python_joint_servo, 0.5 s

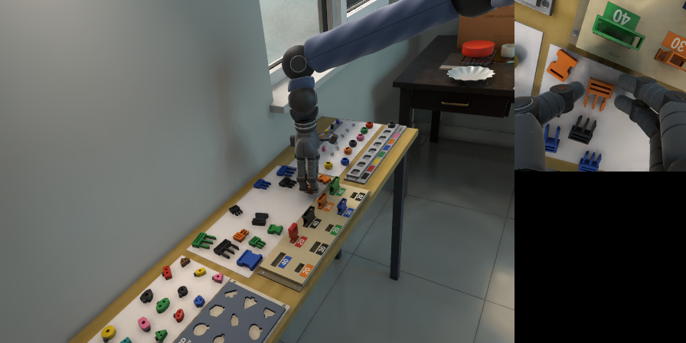R joints 63 50 -81 80 -75 -15 11, 774 -450 37, -2 0 -100, -27 96 0, 40, tips 0 -32 176, 15 30 178, -15 30 178. Torso joints 867. Base. Camera 304 387 691, 53 -66 -53, -83 -54 -16
arm.servo_j([1.097, 0.878, -1.421, 1.404, -1.314, -0.255, 0.196])
arm.gripper.move(0.040)
arm.move_thumb(0.000, -0.032, 0.176)
arm.move_index(0.015, 0.030, 0.178)
arm.move_middle(-0.015, 0.030, 0.178)
torso.move(0.867)
base.move(0.000, 0.000, 0.000)

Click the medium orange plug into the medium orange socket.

arm.servo_j([1.114, 0.865, -1.479, 1.374, -1.269, -0.225, 0.191])
arm.move_thumb(0.000, -0.031, 0.177)
arm.move_index(0.015, 0.031, 0.178)
base.move(0.000, 0.000, -0.001)
